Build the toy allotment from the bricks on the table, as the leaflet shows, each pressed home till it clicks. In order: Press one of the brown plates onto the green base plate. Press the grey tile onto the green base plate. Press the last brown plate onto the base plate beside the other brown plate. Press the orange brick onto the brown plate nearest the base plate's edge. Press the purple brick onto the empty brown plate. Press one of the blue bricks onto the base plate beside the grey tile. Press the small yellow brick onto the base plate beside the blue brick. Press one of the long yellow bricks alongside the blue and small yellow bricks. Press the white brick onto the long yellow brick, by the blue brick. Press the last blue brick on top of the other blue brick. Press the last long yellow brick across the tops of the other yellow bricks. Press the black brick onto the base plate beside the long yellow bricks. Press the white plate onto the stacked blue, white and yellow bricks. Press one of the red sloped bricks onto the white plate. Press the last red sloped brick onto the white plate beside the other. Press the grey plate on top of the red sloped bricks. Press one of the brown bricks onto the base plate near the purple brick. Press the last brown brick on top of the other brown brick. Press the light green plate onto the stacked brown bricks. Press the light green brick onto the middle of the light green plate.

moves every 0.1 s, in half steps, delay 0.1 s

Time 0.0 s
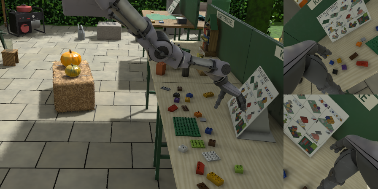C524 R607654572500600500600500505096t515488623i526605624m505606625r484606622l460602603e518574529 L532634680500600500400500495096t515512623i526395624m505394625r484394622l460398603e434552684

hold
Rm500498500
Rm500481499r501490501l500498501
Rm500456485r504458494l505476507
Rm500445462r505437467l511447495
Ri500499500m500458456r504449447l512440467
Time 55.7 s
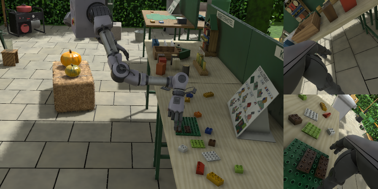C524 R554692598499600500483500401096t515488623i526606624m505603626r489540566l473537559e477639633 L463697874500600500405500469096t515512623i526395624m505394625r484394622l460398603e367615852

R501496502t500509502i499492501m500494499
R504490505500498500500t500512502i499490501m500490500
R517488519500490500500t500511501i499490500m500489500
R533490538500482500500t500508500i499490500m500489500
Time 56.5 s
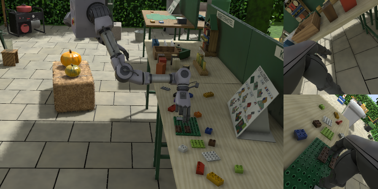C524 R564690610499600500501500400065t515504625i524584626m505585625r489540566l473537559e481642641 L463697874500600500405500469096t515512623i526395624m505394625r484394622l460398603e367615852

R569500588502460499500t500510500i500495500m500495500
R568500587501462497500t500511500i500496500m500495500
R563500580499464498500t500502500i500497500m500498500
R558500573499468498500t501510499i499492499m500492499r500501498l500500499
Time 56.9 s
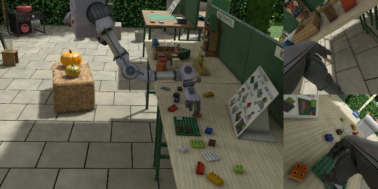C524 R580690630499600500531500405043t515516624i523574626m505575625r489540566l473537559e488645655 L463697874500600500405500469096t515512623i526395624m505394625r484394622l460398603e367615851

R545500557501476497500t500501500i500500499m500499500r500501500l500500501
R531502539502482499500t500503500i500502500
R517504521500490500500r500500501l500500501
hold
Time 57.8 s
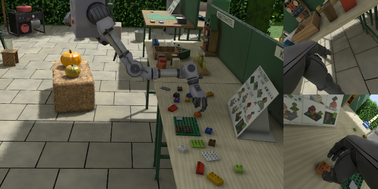C524 R589691641500600500547500412038t515520624i523574625m505573625r489541566l473537560e494645666 L463697874500600500405500469096t515512623i526395624m505394625r484394622l460398603e367615852

R499510498500502500500
R497516497500504500500
R497522497500506500500
R497528497500506500500
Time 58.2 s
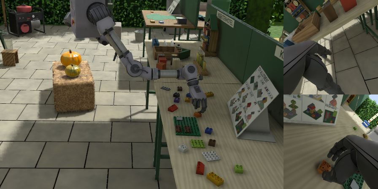C524 R588693641500600500545500411038t515520624i523574625m505573625r489541566l473537560e495645666 L463697874500600500405500469096t515512623i526395624m505394625r484394622l460398603e367615852

R499526498500504500500
R500520500t500503500i500497500m500497500
R500512500t500505500i499495500m500495500
R500506500i499495500m500495500
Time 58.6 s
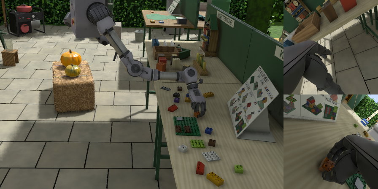C524 R588698640500600500543500410035t515522624i523572625m505571625r489541566l473537560e495645667 L463697874500600500405500469096t515512623i526395624m505394625r484394622l460398603e367615852

Rt500504500i499495500m500495500
Rt500499500i500497500m500499500
Rt500511497i500494498m500495498r500500499l500500499
Rt502525492i499489496m500489495r500500497l500500497
Rt504536486i499484494m500484493
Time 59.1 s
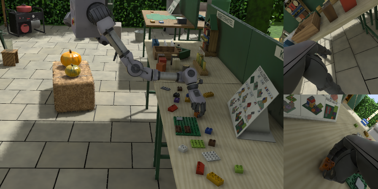C524 R588698640500600500543500410028t515524624i522567626m505567625r489541566l473537560e495645667 L463697874500600500405500469096t515512623i526395624m505394625r484394622l460398603e367615852

Rt504534487r500500497l500500497
Ri499483495r500500497l500500498
Rl500500498
R500494500r500500497l500500498
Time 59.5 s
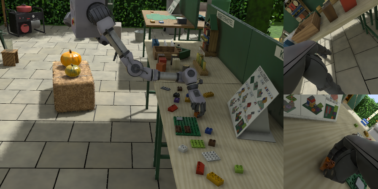C524 R588698640500600500543500410025t515527624i522567625m505567625r489541562l473537556e495645668 L463697874500600500405500469096t515512623i526395624m505394625r484394622l460398603e367615852

R500484500
R495470493500504500500r500501497l500501498
R486454482500506500500
R469454461500512500500
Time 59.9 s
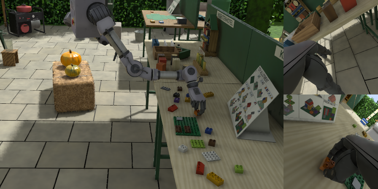C524 R587694640500600500542500409025t515527624i522567625m505567625r488541558l473538553e495645667 L463697874500600500405500469096t515512623i526395624m505394625r484394622l460398603e367615852

R449470439500518500500r500501498l500501498
R436488425500524500500
R429496417500526500500
R430500414500526500500
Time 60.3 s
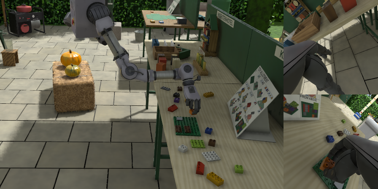C524 R577689627501600500529500404025t515527624i522567625m505567625r488542556l472539551e488646655 L463697874500600500405500469096t515512623i526395624m505394625r484394622l460398603e367615852

R430500414501528502500
R432500418501526502500
R439500426500524500500
R449506439500520500500
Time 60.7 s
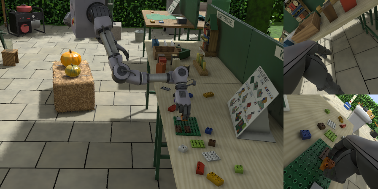C524 R562689610500600500511500401025t515527624i522567625m505567625r488542556l472539551e478642638 L463697874500600500405500469096t515512623i526395624m505394625r484394622l460398603e367615852

R463512457501514502500
R479516474501508502500
R491514489
R497510497
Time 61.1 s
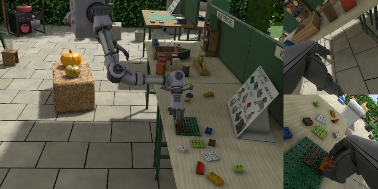C524 R555691602500600501501501400025t515527624i522567625m505567625r488542556l472539551e472638629 L463697874500600500405500469096t515512623i526395624m505394625r484394622l460398603e367615852

hold
hold
hold
R503502501497500499500
R503506501497502499500
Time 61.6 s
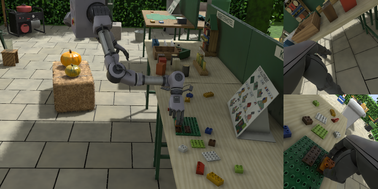C524 R555692601500600501501501400025t515527624i522567625m505567625r488542556l472539551e472639630 L463697874500600500405500469096t515512623i526395624m505394625r484394622l460398603e367615852

R501510502
R501510502
R500508500
R500506500
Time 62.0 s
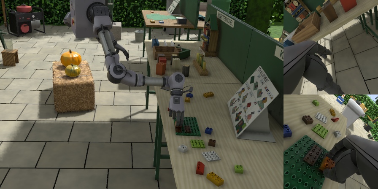C524 R556694602500600500500500400025t515527624i522567625m505567625r488542556l472539551e472640631 L463697874500600500405500469096t515512623i526395624m505394625r484394622l460398603e367615852

R500504500
R500504500
hold
hold
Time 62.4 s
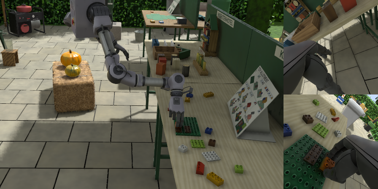C524 R556694602501600500501500400025t515527624i522567625m505567625r488542556l472539551e472640632 L463697874500600500405500469096t515512623i526395624m505394625r484394622l460398603e367615852

R498504501
R498506501t505533487r500501500l500501500
R498510501
R497514503
R495516504
R495520504
R495518504
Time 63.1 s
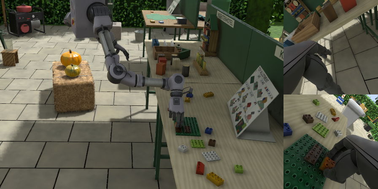C524 R556695602501600499501499400025t515527624i522567625m505567625r488543556l472540551e472641633 L463697873500600500405500469096t515512623i526395624m505394625r484394622l460398603e367615851

R493518505
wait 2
R497510503t502517495i499491498m500492497
R500504500t500499500i500499500m500499500
R500502500i500501500m500501500
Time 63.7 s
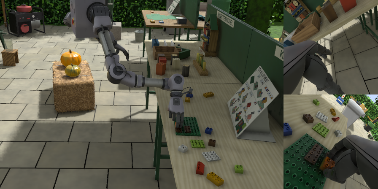C524 R556696602501600499501499400025t515527624i522567625m505567624r488543556l472540551e472641633 L463697873500600500405500469096t515512623i526395624m505394625r484394622l460398603e367615851

R500500500
R501500502t500501500i500501500m500501500
Rt501500500i500501500m500501500
Rt500497500i500504500m500504500
R500498500
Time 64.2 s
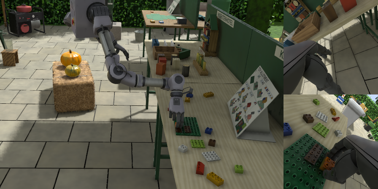C524 R556695602501600500501500400031t515524624i523570625m505570625r488543556l472540551e473641633 L463697874500600500405500469096t515512623i526395624m505394625r484394622l460398603e367615852

R500488500t500497500i500502500m500502500
R501474502498498501500t500497500i500501500m500501500r500498504l500499504
R503464518498492501500t500498500r500499505
R503462540500484500500t500499500r500499505l500499504
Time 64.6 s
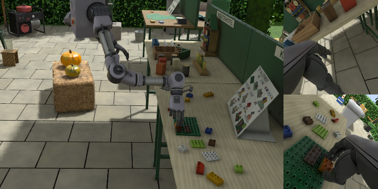C524 R556692602500600499502499400037t515520624i523573625m505573625r488542558l472539553e472640631 L463697874500600500405500469096t515512623i526395624m505394625r484394622l460398603e367615852

R505474565500474500500r500499505l500499504
R506488584500464500500r500499504l500499504
R507500595502460499500r500499504l500499503
R507502595502460499500r500499502
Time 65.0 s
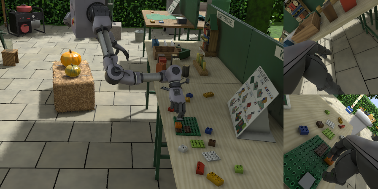C524 R557687614501600499519498402038t515520624i523573625m505573625r489541564l473538558e469642633 L463697874500600500405500469096t515512623i526395624m505394625r484394622l460398603e367615852

R508502594501460502500
R510502593501460502500
R511500595502460499500
R508500594502460499500
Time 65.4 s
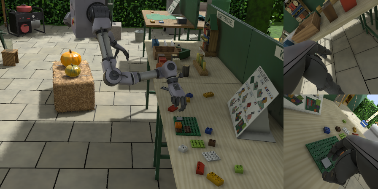C524 R559687636500600499549499413038t515520624i523573625m505573625r489540566l473538559e466650643 L463697874500600500405500469096t515512623i526395624m505394625r484394622l460398603e367615852

R507500595500460500500
R507500595500460500500
R508502594500460500500
R508500594502460499500
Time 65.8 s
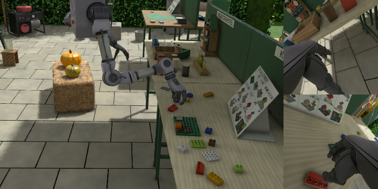C524 R560687656501600499572499431038t515520624i523573625m505573625r489540566l473538559e463656656 L463697874500600500405500469096t515512623i526395624m505394625r484394622l460398603e367615851

R508500594502460499500
R508502592500460500500
R508502588501462502500
R507502579501466502500
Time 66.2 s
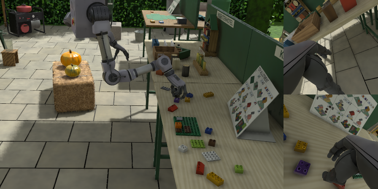C524 R562687676501600499589499455038t515520624i523573625m505573625r489540566l473538559e462660671 L463697874500600500405500469096t515512623i526395624m505394625r484394622l460398603e367615851

R505510559502474499500
R504518542502482499500
R502518521
R501512508500496500500
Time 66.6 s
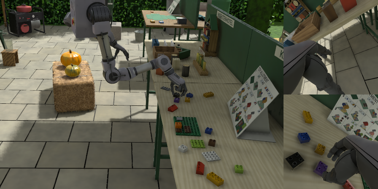C524 R563690687500600500595500470038t515520624i523573625m505573625r489540566l473538559e461661681 L463697874500600500405500469096t515512623i526395624m505394625r484394622l460398603e367615852

hold
hold
hold
hold
R501506497500502500500
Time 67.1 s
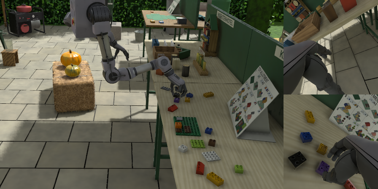C524 R563691687500600500596500471038t515520624i523573625m505573625r489540566l473538559e461661682 L463697874500600500405500469096t515512623i526395624m505394625r484394622l460398603e367615852

R499514498
R499522498500502500500
R500526500
R500526500
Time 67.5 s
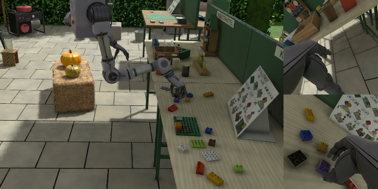C524 R563694687500600500595500470038t515520624i523573625m505573625r489540566l473538559e460661682 L463697874500600500405500469096t515512623i526395624m505394625r484394622l460398603e367615852

R500524500t500501500i500498500m500499500
R500516500t500504500i500495500m500496500
R500510500
R500504500t500504500i500495500m500496500
